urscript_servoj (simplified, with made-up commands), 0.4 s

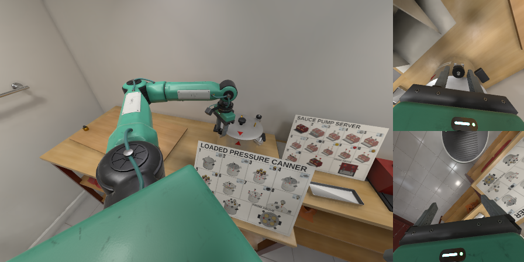R joints 106 44 -82 129 -69 97 -93, 397 -148 1146, 0 0 -100, 0 100 0, 110. L joints 85 78 -82 116 -90 93 -152, 478 429 1016, 0 -1 -100, 16 99 -1, 44. Torso joints 655. Base. Head 57 41. Camera 100 72 1454, 40 63 -66, 84 -54 0
right: servoj([1.8561, 0.7695, -1.4348, 2.2571, -1.1984, 1.6942, -1.6170])
right: rq_move(0)
left: servoj([1.4801, 1.3680, -1.4379, 2.0233, -1.5635, 1.6170, -2.6492])
left: rq_move(152)
set_torso([0.655])
set_base([0.000, 0.000, 0.0000])
set_head([0.9990, 0.7194])

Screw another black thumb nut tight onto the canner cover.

right: servoj([1.8575, 0.7696, -1.4338, 2.2570, -1.1966, 1.6951, -1.6167])
left: servoj([1.5859, 1.3688, -1.4337, 2.0217, -1.5028, 1.7045, -2.5881])
set_base([0.000, 0.000, 0.0002])
set_head([0.9974, 0.7196])
